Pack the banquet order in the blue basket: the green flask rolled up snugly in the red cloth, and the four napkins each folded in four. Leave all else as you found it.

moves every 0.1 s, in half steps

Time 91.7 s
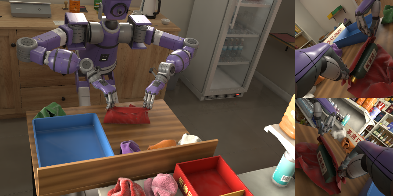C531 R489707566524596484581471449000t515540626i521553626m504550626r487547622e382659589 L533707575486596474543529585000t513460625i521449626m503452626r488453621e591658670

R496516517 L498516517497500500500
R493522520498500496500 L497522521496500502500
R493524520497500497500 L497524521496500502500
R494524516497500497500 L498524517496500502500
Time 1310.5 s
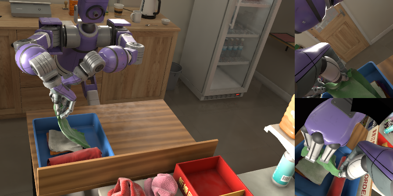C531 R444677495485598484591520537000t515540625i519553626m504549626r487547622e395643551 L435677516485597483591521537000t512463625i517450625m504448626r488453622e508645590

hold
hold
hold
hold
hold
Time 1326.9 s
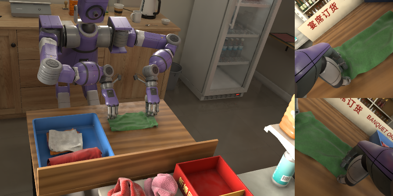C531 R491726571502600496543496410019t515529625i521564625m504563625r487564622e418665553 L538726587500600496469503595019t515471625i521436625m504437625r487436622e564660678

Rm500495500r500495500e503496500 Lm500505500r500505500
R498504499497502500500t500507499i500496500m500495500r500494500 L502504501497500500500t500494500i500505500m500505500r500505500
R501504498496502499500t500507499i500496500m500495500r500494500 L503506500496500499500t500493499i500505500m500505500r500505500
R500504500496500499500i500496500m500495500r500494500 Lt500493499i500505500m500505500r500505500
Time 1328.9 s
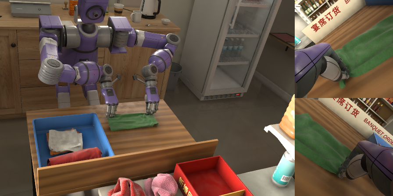C531 R491725571504599491542490410000t515538626i520551626m504548626r487547622e419664553 L539725587501600491469509595000t515459625i520451625m504451626r487453622e564660680

R501476493504500498500 L503474497502500501500
R502472494504500498500e493478496 L501472496
R502474491 L502474494502500501500
R504474490503502500500 L504474493502500501500
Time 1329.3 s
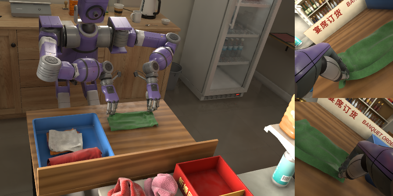C531 R491719569505600493542492410000t515538626i520551626m504548626r487547622e417661552 L539719586500600492469508595000t515459625i520451625m504451626r487453622e564659680

R505476488504502498500 L506476490503498503500
R505478488 L505478488
R502486491
R501494496500502500500 L501496498499500502500
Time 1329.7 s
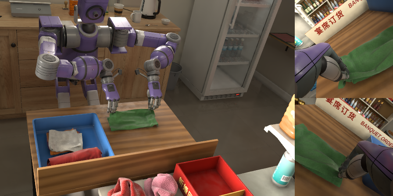C531 R492716567506600495541493409000t515538626i520551626m504548626r487547622e416659552 L540716584499600493468507594000t515459625i520451625m504451626r487453622e564658679

L500500500
hold
hold
R501500498 L501498498
R505490488 L506488490
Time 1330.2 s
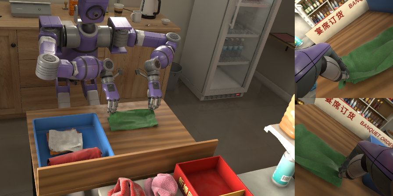C531 R492715567506600495540493409000t515538626i520551626m504548626r487547622e416659552 L540716584499600492468507594000t515459625i520451625m504451626r487453622e564658680

R508478475503500500500 L511478478502498501500
R510472467 L513472469
R512472465501502498500 L515472468502498501500
R512476468501502498500e491482498 L513476469500498503500
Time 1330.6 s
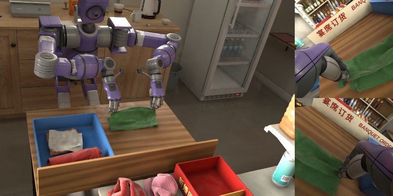C531 R494711561506600496540494409000t515538626i520551626m504548626r487547622e414656551 L542711579498600493467506594000t515459625i520451625m504451626r487453622e565657675

R513478466e491482498 L516478469500498503500
R513480464503502500500e496484499 L516480466502498501500
R513482464504502501500 L515484468503498500500
R513482464 L515482465503498500500
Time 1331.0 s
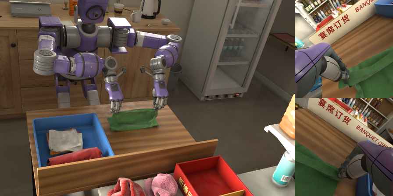C531 R497707554506600498539496408000t515538626i520551626m504548626r487547622e413653551 L545707572497600494465504594000t515459625i520451625m504451626r487453622e565657669

R513482461503500500500 L516482463504498501500e502486462
R513486461503502500500 L516486463503496503500e500486463
R513488461504502501500 L516486463502496501500e499492465
R516488461 L517490462503498500500
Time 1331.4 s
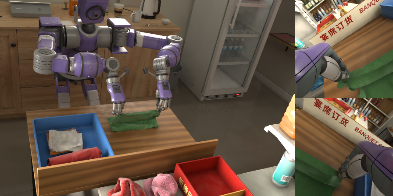C531 R500703546506600501538499407000t515538626i520551626m504548626r487547622e413652551 L548703565496600496463502593000t515459625i520451625m504451626r487453622e565655662

R516490463502500501500 L516492463503498500500
R510494477 L511494475
hold
R500500500 L500498500500500500500
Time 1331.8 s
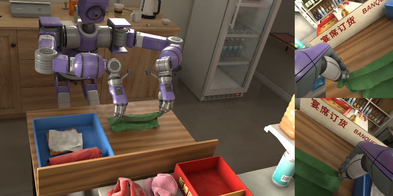C531 R502702541505600502538500407000t515538626i520551626m504548626r487547622e414651551 L551702560496600498462500593000t515459625i520451625m504451626r487453622e565654656

L499500502
hold
hold
R493506518 L495506515497500500500
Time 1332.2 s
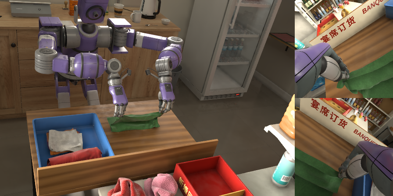C531 R502702541505600501538499407000t515538626i520551626m504548626r487547622e414652551 L551702560496600498462500593000t515459625i520451625m504451626r487453622e565654656

R485512532496500499500 L489510528496502499500
R483514538494500498500 L487512534494502498500
R484514537494500498500e496504499 L487514531
R485518535496502499500e496502499 L486516528496502499500
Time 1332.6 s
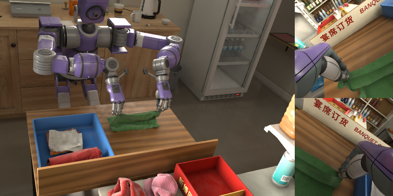C531 R498705549507600498538495408000t515538626i520551626m504548626r487547622e413653551 L548705566497600495463504593000t515459625i520451625m504451626r487453622e565656663

R487518534496500499500e500504500 L488516526496502499500
R487518531496500499500e500508500 L489516528494502498500
R486520528496500499500e500510500 L491520526496502499500
R488520526496502499500 L490518523496502499500
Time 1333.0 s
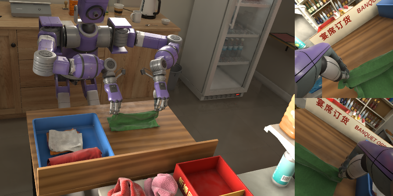C531 R496709555508600494537492408000t515538626i520551626m504548626r487547622e413654551 L546708572498600491465508593000t515459625i520451625m504451626r487453622e565657669

R491520526 L492520522496502499500
R490522523498502499500 L492524522
R490522523496500499500 L493524520498502499500
R490522521496500499500 L491522519497504497500
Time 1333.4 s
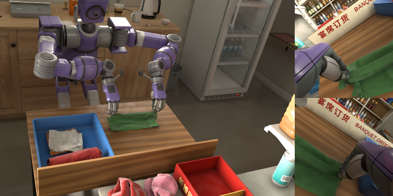C531 R494713560509599492537489408000t515538626i520551626m504548626r487547622e414657551 L544713576499599489466510594000t515459625i520451625m504451626r487453622e565658674

R492522522 L493522518496504499500
R494520519498502499500 L491520516
R494520516497502500500 L494520516498502499500
R494518513 L494520513
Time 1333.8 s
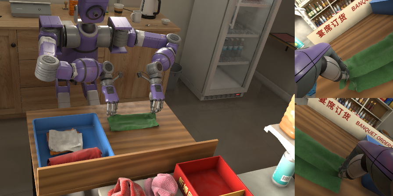C531 R492717563509599490535487407000t515538626i520551626m504548626r487547622e415660552 L543717579500599487468513594000t515459625i520451625m504451626r487453622e564659677

R493520515499502502500 L494520513
R495520515e509508502 L495518512498500499500
R495518515499502502500e513504503 L495518512
R498516511 L496518510500502497500
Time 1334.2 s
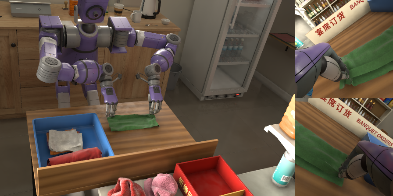C531 R491721566508599489534487407000t515538626i520551626m504548626r487547622e417662552 L542720581500599486469514594000t515459625i520451625m504451626r487453622e564659679

R496516510497500500500 L496518510
L498512506
R499504502
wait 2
Lt501483494i500509497
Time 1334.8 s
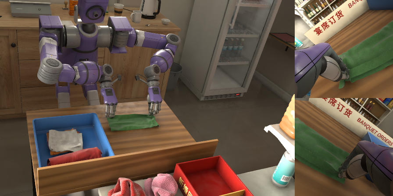C531 R491723567508599488534486407000t515538626i520551626m504548626r487547622e418664553 L541723583501599486469513594000t515459625i520451625m504451626r487453622e564660679

Rt501514495i500496498m500500498r500505500 Lt501490496i500503499m500501498r500495500
R499500502t501499498i501508501m500512500r500511500 Lt500504499i501488502m500490500r499485501
Rt500489499i501516500m500515500r499522502 Lt500513499i501483501m500487500r500483500
Rt501487499i500518500m500515500r500516500 Lt500515500i500484501m500483500r501489499
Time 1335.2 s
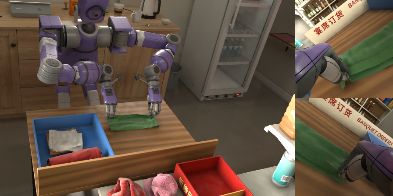C531 R491723567508599488534486407005t515536625i521556627m504558626r487559623e418664553 L541723583501599486469513594005t515463624i521443627m504443626r487440622e564660679

Rt500489500i500512499m500510500 Lt500511500i500487499m500490499r501492499
Rt500496500i500505499m500505500 Li500495498
Lt500501500i500499499m500499500
hold
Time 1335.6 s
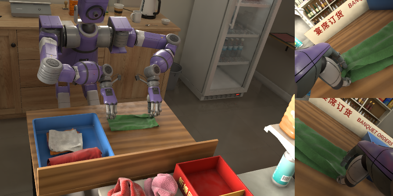C531 R491723567508599488534486407026t515526625i521568625m504567626r487568622e418664553 L541723583501599486469513594026t515474624i521433625m504433625r488432621e564660679

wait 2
L499500502
R499500502 L499500504
R499498504 L499498504
R498496506 L499496504
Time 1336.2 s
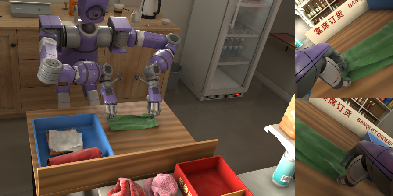C531 R490723568508599488534486407026t515526625i521568625m504567626r487568622e418664553 L541722583501599486469514594026t515474624i521433625m504433625r488432621e564660680

R498494506 L498494506
R498492506 L498494506
R498490506 L498490506
R499490507 L498490506
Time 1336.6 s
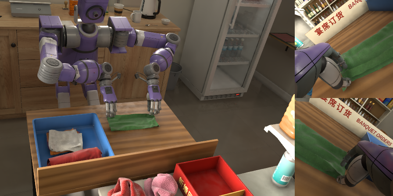C531 R490721569508599488534486407026t515526625i521568625m504567626r487568622e418663553 L541721584501599486469513594026t515474624i521433625m504433625r488432621e564659681

R499494504 L499492504
hold
hold
hold
R499478504 L498478506
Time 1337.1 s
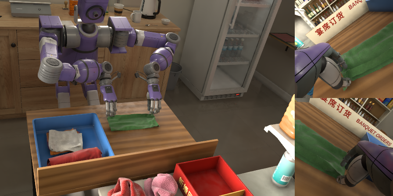C531 R490721569508599488534486407026t515526625i521568625m504567626r487568622e418663553 L540720585501599486469513594026t515474624i521433625m504433625r488432621e564659682

R498458506 L498460511
R498456506500496500500 L501460511498508499500
R500468503500490503500e493472496 L503472508500518497500
R504476501500486503500e488476495 L503480505503526497500
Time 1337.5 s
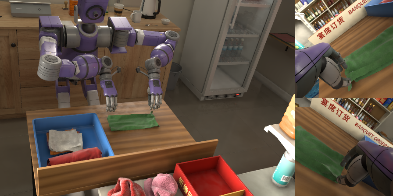C531 R489714570508599488536486408026t515526625i521568625m504567626r487568622e418659552 L540714587501599486473514595026t515474624i521433626m504433625r488432621e563657686

R506480500500484503500e485480495 L503486505503528497500
R508482499502484501500e485484495 L503488505503528497500
R511482499502482501500e487482497 L505488504501530496500
R514484499502482501500 L505488504501530496500
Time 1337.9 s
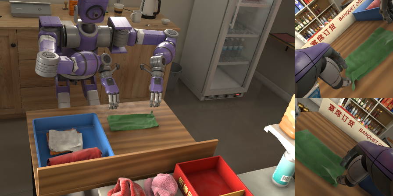C531 R491709571508599490548487413026t515526625i521568625m504568626r487568622e415655552 L541710588501599487495513599026t515474624i521433626m504433625r488432621e562656689

R517484499499482502500 L505490504501530496500
R517488499499484502500 L505492504503528497500
R523490498500484503500 L505492504503528497500
R525492495502484501500 L506494502503528497500
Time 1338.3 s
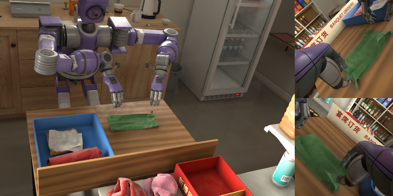C531 R495706570507599491558488420026t515526625i521568625m504568626r487568622e415653552 L542708589501599488516511598026t515474624i521433625m504433625r488432621e561655690

R527492494502482501500 L507496504501530496500
R528496492502482501500 L507498504501530496500
R528498492502484501500 L506498502503528497500
R520498496500490500500 L504500501503518497500
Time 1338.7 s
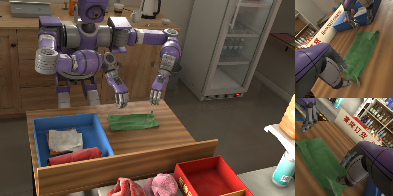C531 R501705569507599493568490427026t515526625i521568625m504568626r487568622e415652552 L543708589501599489536509593026t515474624i521433625m504433625r488432621e562655689

hold
hold
hold
hold
hold
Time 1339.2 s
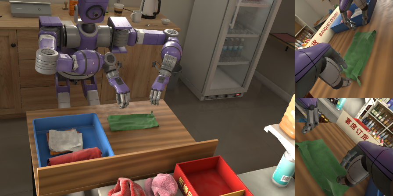C531 R502705569508599492569489429026t515526625i521568625m504568626r487568622e415652552 L544708589502599490539509592026t515474624i521433625m504433625r488432621e562655689

R519502490499486502500t500498500i500502500m500502500r500503500 L497502497500510500500t500501500i500498500m500498500r500498500
R541502480499472504500e503494500 L497502495501522498500
R552504476499464504500e509490502 L498504493501528498500
R551502478499464502500 L498504493501526498500
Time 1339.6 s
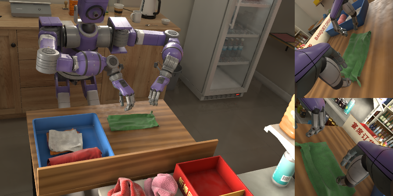C531 R508706566506600493580491441030t515524625i521570625m504569626r487570622e416651552 L543708589501600490550508586029t515475624i521431626m504431625r488430621e563656686

R550502482499464502500 L497504495501526498500
R550504482499464502500 L497506495501526498500
R550504485499466502500 L498508493500526497500
R549506489499464502500 L498510493500526497500
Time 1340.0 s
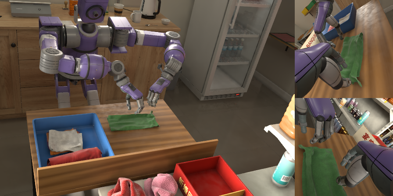C531 R519706562506600494592492463030t515524625i521570625m504569626r487571622e420651553 L542709588501600491565507575029t515475624i521431626m504431625r488430621e564657681

R548506491499464502500 L497508492501526498500
R548506494497464503500 L497508492501526498500
R546508495497466503500 L497510492501526498500
R547512498497464503500 L497512495501526498500e505498470
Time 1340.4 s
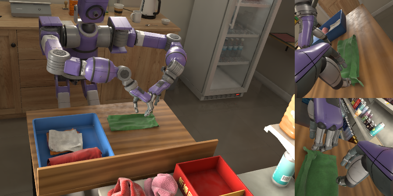C531 R528708561506600494599494487030t515524625i521570625m504569626r487571622e428653556 L542711586500600491578505562029t515475624i521431626m504431625r488430621e565658676

R548518499497464503500 L497516495501526498500
R548522502496464505500 L498516493500524497500
R547528504496464505500 L497520495501524498500
R547534507496464505500 L495520493501524498500
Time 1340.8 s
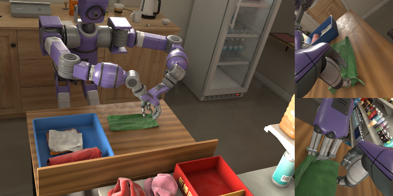C531 R538712561504600494599497513030t515524625i521570625m504569626r487571622e439659561 L541715585500600492588504546029t515475624i521431626m504431625r488430621e565658669

R546538508495466503500 L498524493501524498500
R543536508495468503500 L498524493501522498500
R526524507497478503500 L498514496501514498500
R510510504
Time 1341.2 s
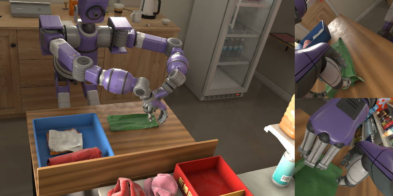C531 R547719563503600493594500534030t515524625i521570625m504569626r487571622e452666572 L541719583499600492594503533029t515475624i521431626m504431625r488430621e565660664

L499500502
hold
R500502497 L500504500
R501514498 L501514496500500503500
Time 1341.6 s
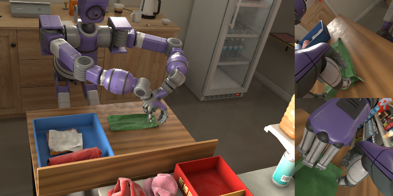C531 R547719563503600492594500534030t515524625i521570625m504569626r487571622e452666572 L540719584500600493594503533029t515475624i521431626m504431625r488430621e565660664

R501526498 L501526493
R500530500 L500530494502500504500
R500526500 L500526497
R500520500 L500518500
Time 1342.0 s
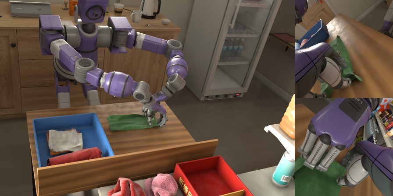C531 R547724562503600492594500534030t515524625i521570625m504569626r487571622e453669574 L540724583497600494594505533029t515475624i521431626m504431625r488430621e565662662

R500514500 L500514500
R500508500
hold
hold
R498504499t501504500i500498501m500496500r500496500 Lt500497500i500503500m500503500r500502500
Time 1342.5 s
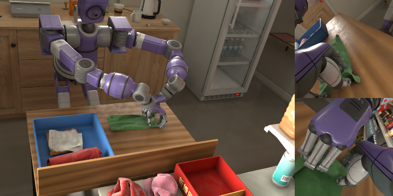C531 R547726563503600492594500534030t515524625i521569625m504569626r487571622e453670574 L540726583498600493594504533029t515475624i521431625m504431625r488430621e565663661

R497504497t500507500i500496501m500494500r500494500 L497504500t500495500i500505500m500505500r500504500
R495504496i500495500m500494500r500494500 L496504499499500502500i500505500m500505500r500504500
R493506496499500502500t500506499i500492499m500494499r500494500 L494504498t501495500i500506500m500505500r500504500
R493506496t500505499i500492499m500494499r500494500 L494504498497500500500t501495500i500506500m500505500r500504500
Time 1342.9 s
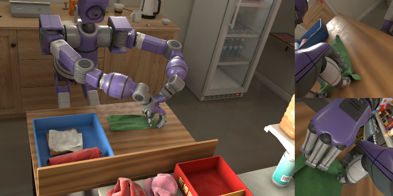C531 R546726562503600492594500534018t515531625i521565626m504562626r487564622e452670573 L540726582497600493594505533020t515471624i521437626m504436625r488435621e565663661

R494504495t500505500m500494500r500494500e497492495 L494506498496500502500i500506500m500505500r500504500
R494504495500500503500i500495500r500494500 L494506498497500503500t500495500i500506500m500505500r500504500
R493504496t500503500i500495500m500495500r500494500 L493506499499500504500t500494500i500507500m500505500r500504500
R494504498499500504500t500504500i500495500m500495500r500494499 L491506498498500506500t500494500i500507500m500505500r500504500
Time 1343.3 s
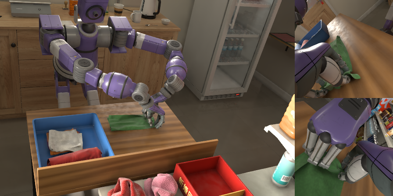C531 R545726562502600492594501534006t515535624i521558625m504556625r487556622e451668572 L539725582496600491594507533010t514468625i521444626m504443625r488440621e565663662

R494504498t500505500i500495500m500495500r500494499 L494506498t501493499i500508499m500505500r500504500
R495504496t500505500i500495500m500495500r500494500 L494506498496500505500t501492499i500508498m500506500r500505500
R494506495t500506500i500494500m500494500r500495500 L494506498496500505500t501492499m500506500r500505500
R494506495499500504500t500508499i500493499m500494499 L494506498t501497499m500506499r500505500
